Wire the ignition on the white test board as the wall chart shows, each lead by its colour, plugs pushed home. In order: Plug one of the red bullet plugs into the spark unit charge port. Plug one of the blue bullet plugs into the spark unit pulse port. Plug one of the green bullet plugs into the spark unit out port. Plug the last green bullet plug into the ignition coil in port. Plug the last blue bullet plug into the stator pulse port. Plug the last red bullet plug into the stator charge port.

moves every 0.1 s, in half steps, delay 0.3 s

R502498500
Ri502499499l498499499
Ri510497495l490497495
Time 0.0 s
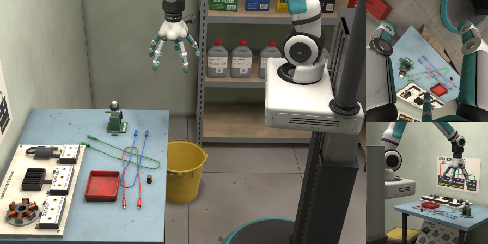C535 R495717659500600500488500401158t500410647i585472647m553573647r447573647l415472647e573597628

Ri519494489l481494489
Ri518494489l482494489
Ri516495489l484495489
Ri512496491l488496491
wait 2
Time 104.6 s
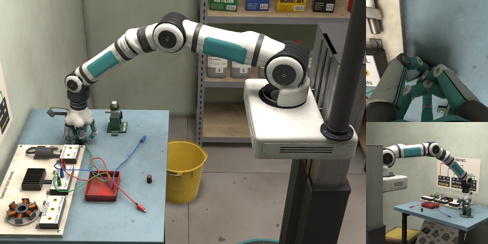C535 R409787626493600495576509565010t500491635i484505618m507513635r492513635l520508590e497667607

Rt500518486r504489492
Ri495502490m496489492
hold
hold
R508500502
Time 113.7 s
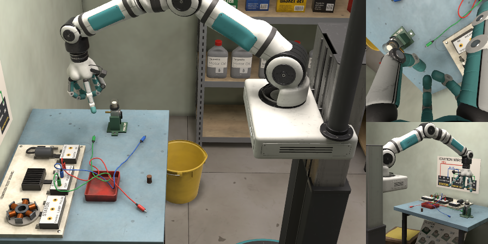C535 R421740630509600501400509498018t500483632i609465633m510514633r490514633l433478654e507637604

Ri489503508l515505500
Ri487504509l515505499
Ri487505508l515505498
Ri486505507l515505498
Ri486505507l515505497
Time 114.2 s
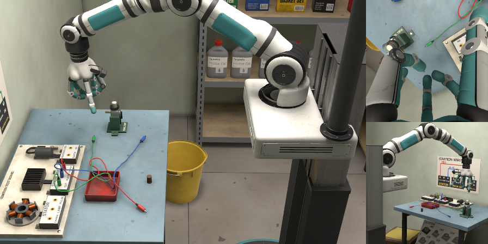C535 R421740630509600501400509498018t500483632i598468642m510514633r490514633l455485656e507637604

Ri485505506l515505496
Rt500499500i485505505l514505495
Ri485505504l514505495
Ri485505503l514504494
Ri485505502l514504493
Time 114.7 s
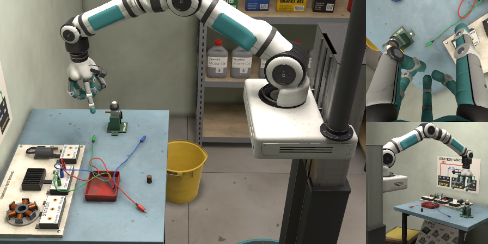C535 R421740630509600501400509498018t500483632i577475652m510514633r490514633l477492652e507637604

Ri485505502l513504493
R504512500i485505501l513504492
R504538500i485505500l512504491
R506568500i485505499l512504491
R508592500500498500500i485505498l511504490
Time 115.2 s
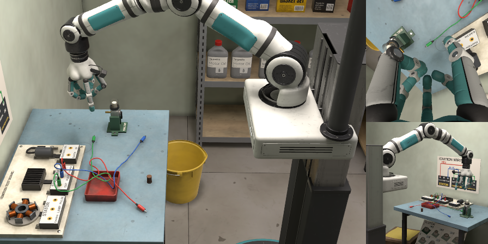C535 R421740630509600501400509498018t500483632i557482656m510514633r490514633l495498644e507637604

R508594498i485505498l511504490
R506578498500498502500i485505497l508504491
R504548500i485505496l506503492
R504518500i485505495l503502494
R504502500i486504495l502502495
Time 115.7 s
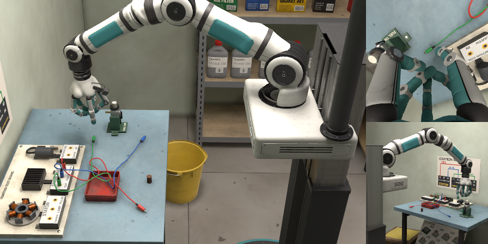C535 R422760630509600501400509497019t500483632i535489655m510515633r490514633l511502632e503646605

Ri486504494l502501495
Ri487504493l502501495
R504508498i487504493l502501495
R504526492i487504492l501501495
R502544488i488504491l501500495
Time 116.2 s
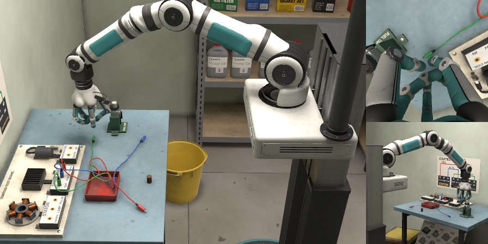C535 R422766630508600501400508496018t500483632i511496647m510515633r490514633l518506621e502649606

R502554488i488504491l501500496
R504556490i489504490l501500495
R504550494i489504490l501500495
R504542498500498500500i490505490l501499495
R502532500i491505490l501499495
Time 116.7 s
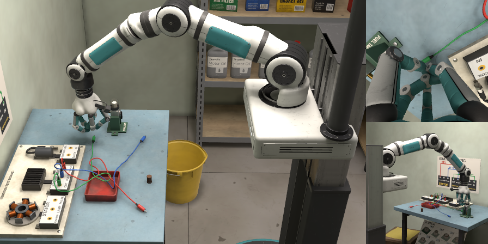C535 R422777627509600501400509496018t500483632i495501637m510514633r490514633l520507613e499656605

R502522500l501499495
R502514500i493505490l500498495
R504514500i492506489l500498496
R506512500i492507488l500498496
R506510500i493507488l500498495
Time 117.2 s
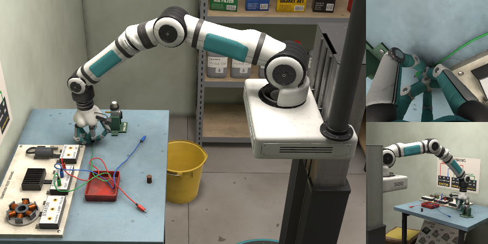C535 R422786627509600501401509495019t500483633i487502629m510514633r490515633l521509605e497662605

Ri493507488l500497495
Ri493507488l500497495
Ri493504488r499499500
Ri495502491
Ri495500492
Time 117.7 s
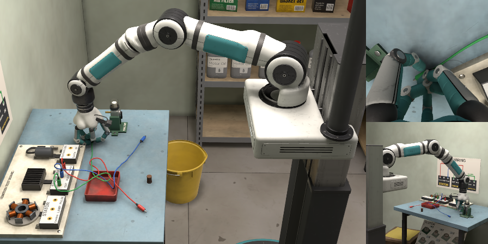C535 R422787627508600501400508495019t500483632i484505622m510514632r491515633l520509595e497663605

Rr499500501
Rt500507506i495501492m496495501r503495501
Rt500509504i495502491
Rt500517490m496495500r503495500
Rt500518487i495502491m497495500r503495500
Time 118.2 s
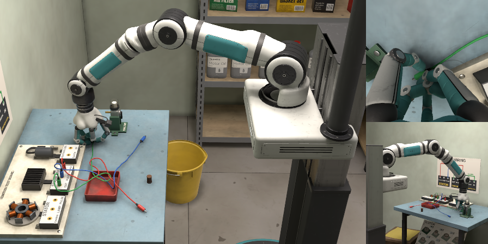C535 R422788627508600501400508495016t500484634i484505619m509513632r491513632l519508591e497663605

Rt500518488i495502491m494491492r506491492
Rt500518487i495502491m495490492
Rt500518487i495502490r505490491
Rm496490492
Ri495502490
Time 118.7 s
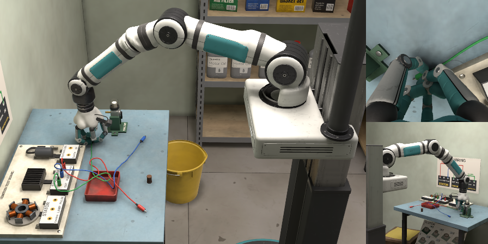C535 R422787627508600501400508495008t500492635i484505617m506511634r492512634l520508591e497663606

Ri495502490l500499503
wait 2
R502498500
R502490500
R502482500
R502476500
R504472500
